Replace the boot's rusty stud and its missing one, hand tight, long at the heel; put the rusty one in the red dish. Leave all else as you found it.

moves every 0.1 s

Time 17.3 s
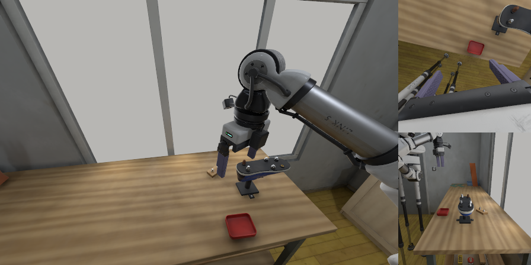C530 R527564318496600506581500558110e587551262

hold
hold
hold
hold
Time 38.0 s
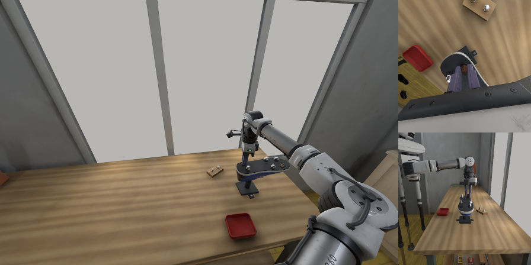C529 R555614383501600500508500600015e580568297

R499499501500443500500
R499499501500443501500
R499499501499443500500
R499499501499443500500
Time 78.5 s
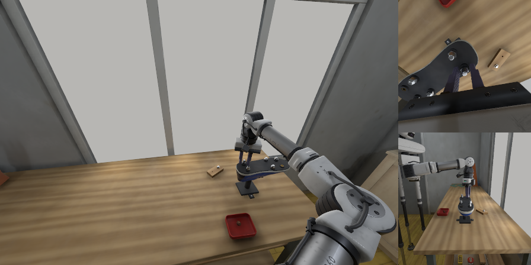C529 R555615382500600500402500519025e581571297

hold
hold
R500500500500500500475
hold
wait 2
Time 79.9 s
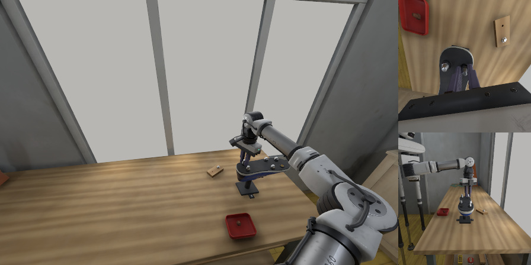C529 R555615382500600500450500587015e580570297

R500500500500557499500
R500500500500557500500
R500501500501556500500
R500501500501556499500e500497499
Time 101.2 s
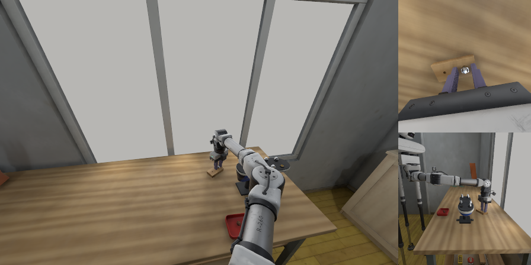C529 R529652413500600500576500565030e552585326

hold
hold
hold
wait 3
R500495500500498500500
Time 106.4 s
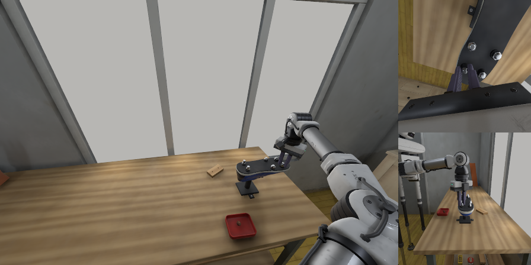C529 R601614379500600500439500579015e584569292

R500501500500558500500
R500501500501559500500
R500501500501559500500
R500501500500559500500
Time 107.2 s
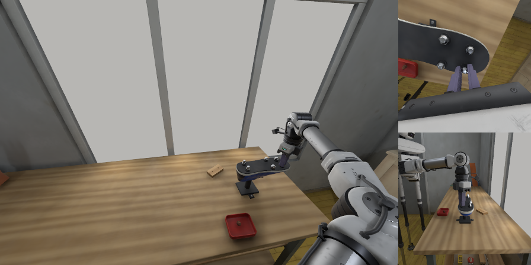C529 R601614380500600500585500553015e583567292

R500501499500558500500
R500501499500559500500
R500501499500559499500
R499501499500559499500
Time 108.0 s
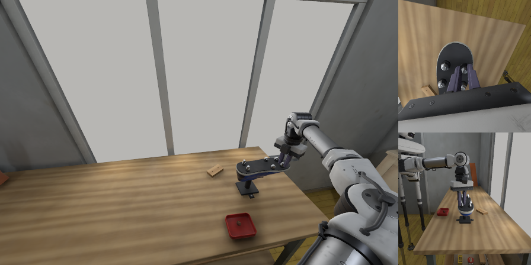C529 R601614379501600500554500416015e583564292

R499498499501559500500
R499498499501558500500
R499497499500558500500
R499497499500559500500
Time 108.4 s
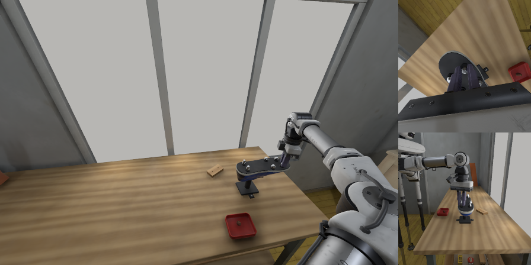C529 R601614379500600500474500403015e582563291

R499496500501559500500e500497500
R499496500501558500500
R499495500501554500500
R499495500501535500500
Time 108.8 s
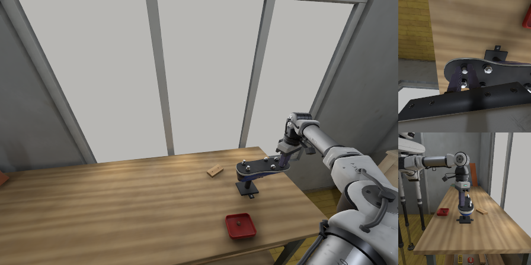C529 R601614379501600500409500459015e582562291

R499495500501514500500
R499495500500503500500
hold
hold
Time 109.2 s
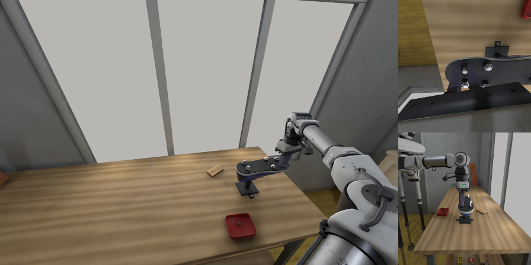C529 R601614379500600499406500465015e582562291

R500499499500500500500
hold
hold
hold
R500500500
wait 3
R500500500500500500514
R500500500500500500510
hold
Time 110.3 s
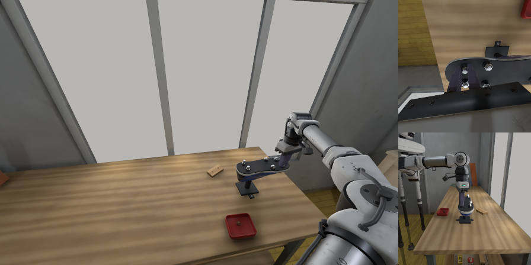C529 R601615379500600499406500465015e582562292

hold
hold
R500499500500486500500
R499496500500464500500
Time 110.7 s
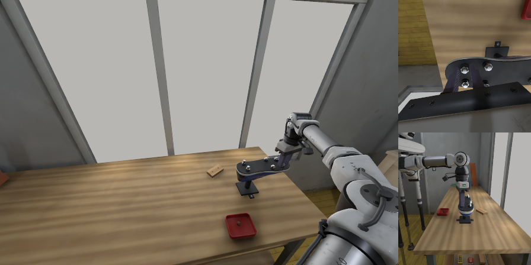C529 R601614379500600499409500459025e582562292

R499496500500449500500
R499498500500444500500
R500500500500443500500
R501501500499443500500
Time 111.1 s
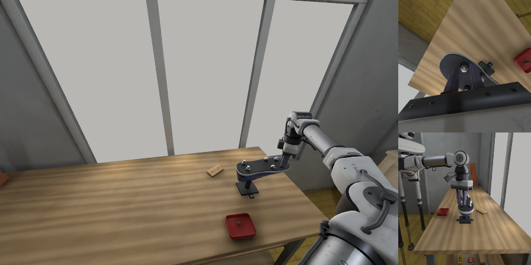C529 R601613379501600500463500407025e582563291

R500500500499444500500
R500500500499444500500
R500500500500443500500
R500501500500443500500
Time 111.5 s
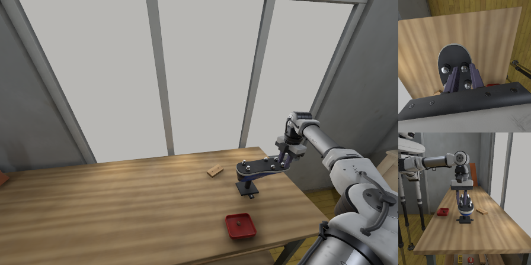C529 R601613379501600500531500405025e583564291

R500501500499443500500
R500500500499444500500
R500500500499444500500
R500500500500444500500
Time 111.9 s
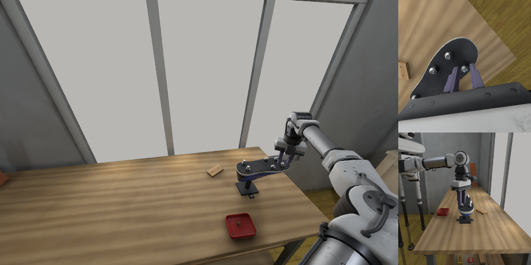C529 R601614379501600500590499457025e583566292

R500500500500443501500
R501500500499443500500
R500500500499443500500
R500500500499444500500
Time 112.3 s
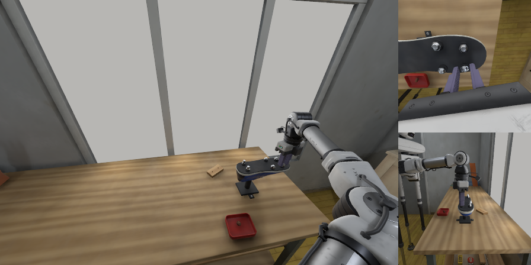C529 R601614379501600500589499545025e583567292

R500501500499444500500
R500501500500444500500
R500500501500443501500
R500500500499443500500
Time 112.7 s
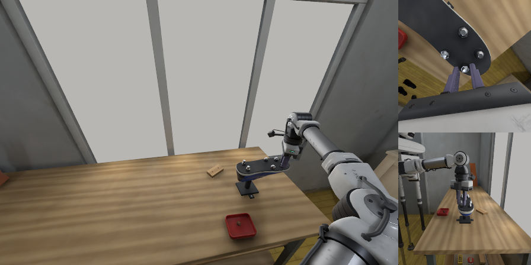C529 R601614379500600500530500595025e583568292

R500500500499443500500
R500500500499444500500
R501500500500444500500
R500500500500444500500
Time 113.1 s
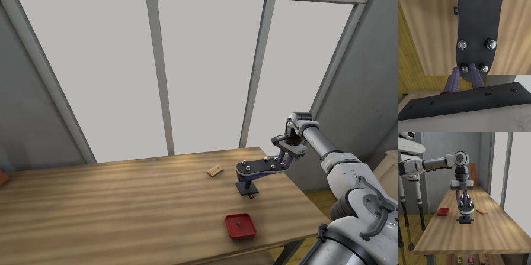C529 R601614379500600500461500592025e583568292

R500500500499457500500
R500500500499479500500
hold
hold
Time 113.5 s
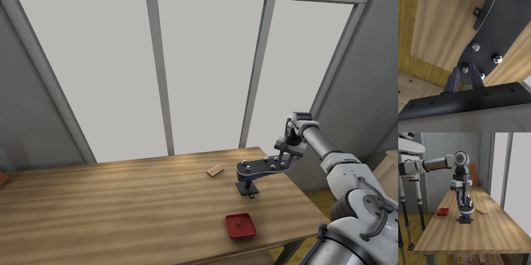C529 R601614379501600500422501563025e583569292

R500500500500500500475
hold
hold
hold
hold
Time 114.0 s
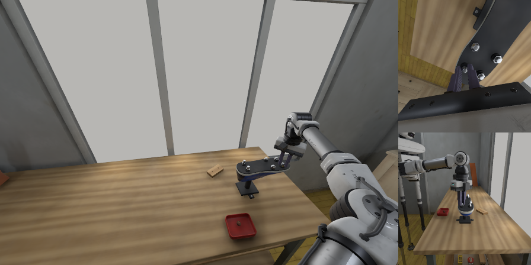C529 R601614379501600500422501563015e583569292

hold
hold
R500500500500514500500
R500500500500536500500
R500500500501551500500
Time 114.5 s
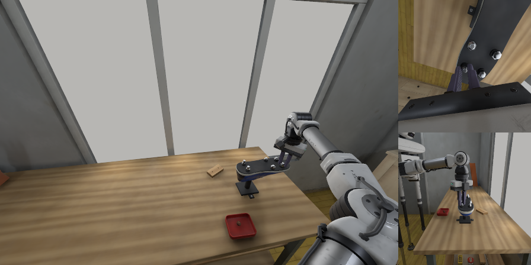C529 R601614379500600500438500579015e583569292

R500500499501556500500
R500500499501556500500
R500500499500557500500
R500500499500557500500
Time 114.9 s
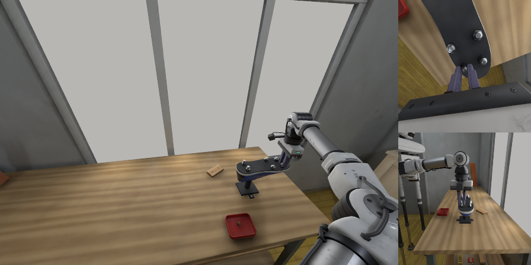C529 R601614379500600500503500600015e583568292

R500500499500557500500
R500500499500556500500
R500500499500556499500e500500499
R500500499500556499500
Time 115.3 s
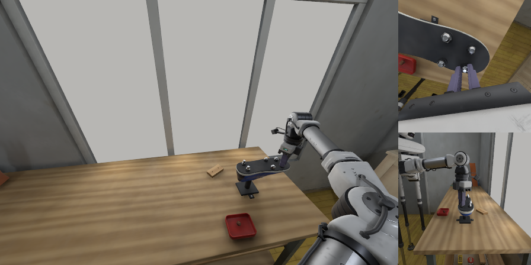C529 R601614379500600500581500559015e583567292

R500500499501557500500
R500500499501557500500
R500501499500557499500
R500501499500556500500
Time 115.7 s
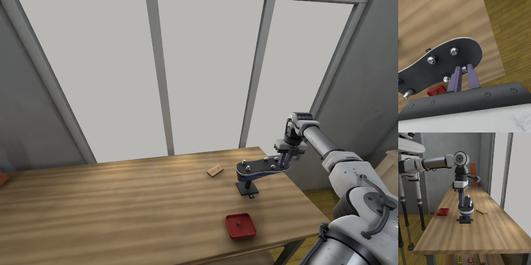C529 R601614379500600500598500482015e583566292

R500501499500556500500
R500501499500557500500
R500501499500557500500
R500501499500557500500
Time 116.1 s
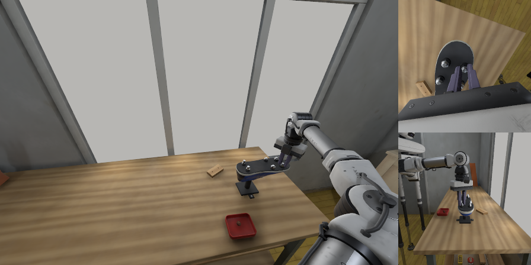C529 R601614379500600500564500423015e583565291

R500501499500556500500
R500501499500556500500
R500501499500557500500
R500501499500557500500
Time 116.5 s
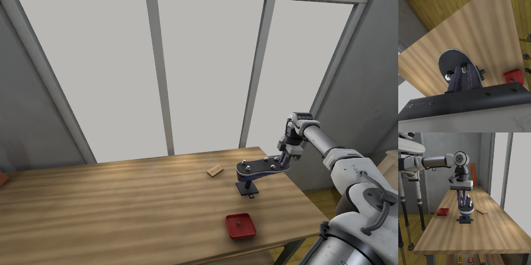C529 R601614379500600501479501402015e583563291

R500501499500557500500
R500501499500556500500e500499501
R500501499500556500514
R500501499500543500510
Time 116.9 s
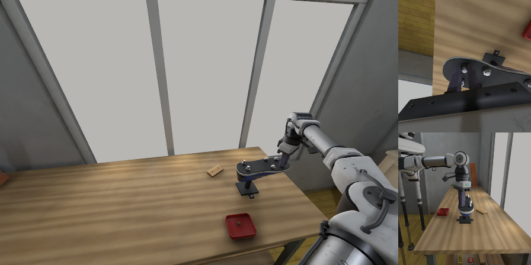C529 R601614379500600500415501448015e582562291

R500501499500521500500
hold
hold
hold
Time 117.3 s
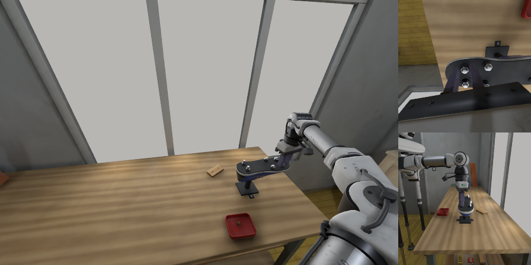C529 R601614379500600500407500464025e582562291

hold
R500500501499486500500
R500500500499465500500
R500500500500449500500
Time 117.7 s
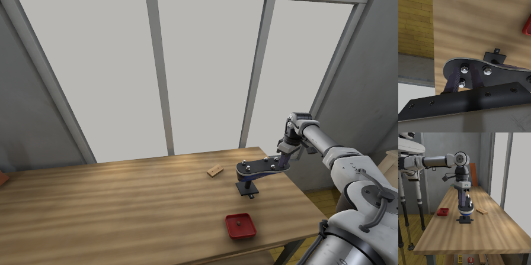C529 R601614379500600500417500445025e582562292

R500500500500444500500
R500500500499443500500
R500500500499443500500
R500500500500444500500
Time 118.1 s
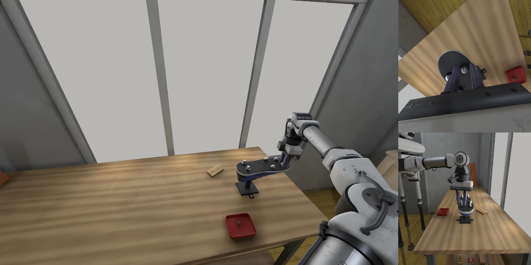C529 R601614379500600500492500400025e583564292

R500500500500444500500
R500500500499444500500
R500500500499443500500
R500500500500443500500
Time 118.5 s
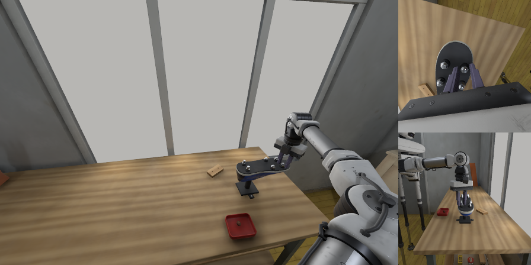C529 R601614379500600500566500425025e583565292

R500500500500443500500
R500500500499444500500
R500500501499444500500
R500500501500444500500
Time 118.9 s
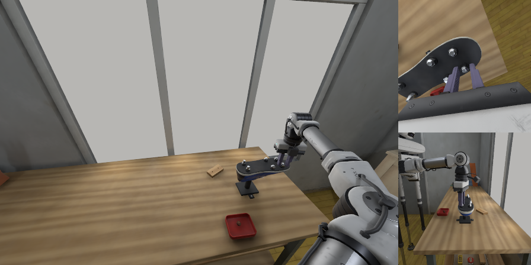C529 R601614379501600500600499496025e583566292

R500500500500443500500
R500500499499443500500
R500500500499443500500
R500500500499444500500
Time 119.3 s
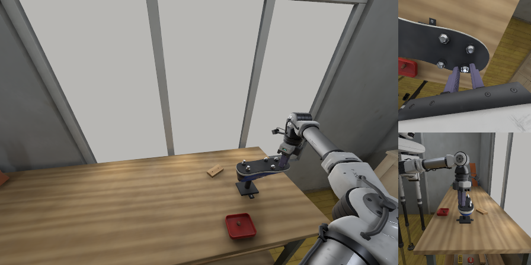C529 R601614379501600500572499569025e583567292

R500500500499444500500
R500500500499444500500
R500500500499443501500
R500500500499443501500
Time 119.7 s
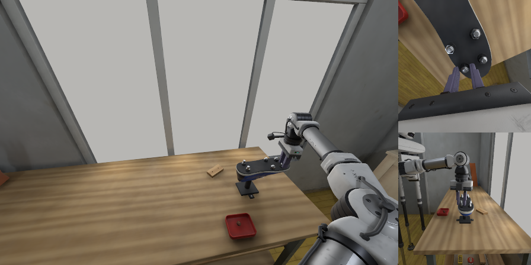C529 R601614379500600500510500599025e583568292

R500500500500443500500
R500500500500444500500
R500500500500444500500
R500500500499458500500
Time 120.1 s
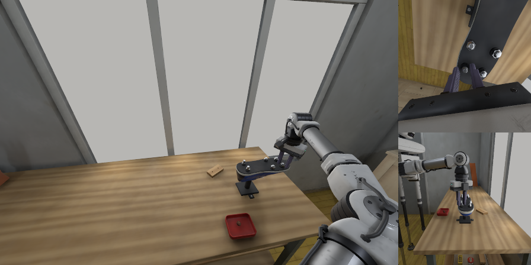C529 R601614379500600500429500570025e584569292

R500500500499479500500
hold
hold
R500500500500500500475
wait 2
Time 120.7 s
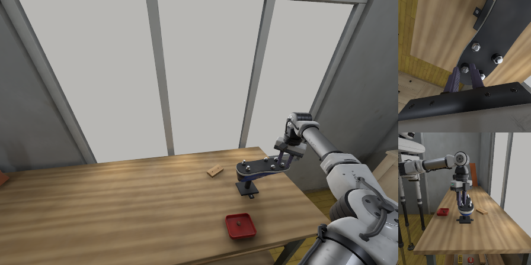C529 R601614379500600500422501563025e583569292

hold
hold
hold
hold
R500500500500514500500
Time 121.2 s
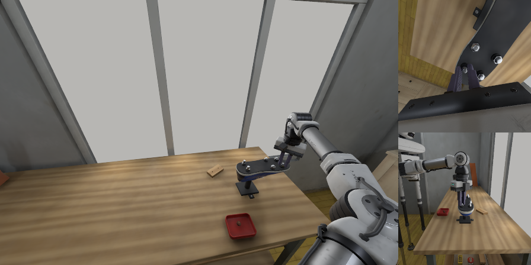C529 R601614379500600500422501563015e583569292

R500500500501536500500
R500500500501551500500
R500500500501556500500
R501500500500557500500
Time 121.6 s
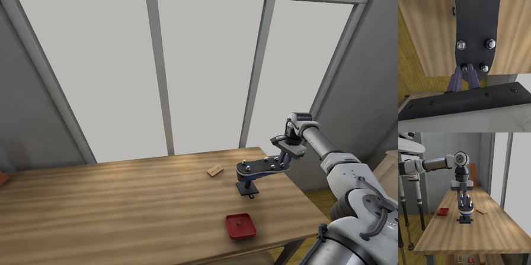C529 R601614379500600500474500596015e583568292

R501500500501557500500
R501500499501556499500
R500500499501556499500
R500501499500557500500e500501499
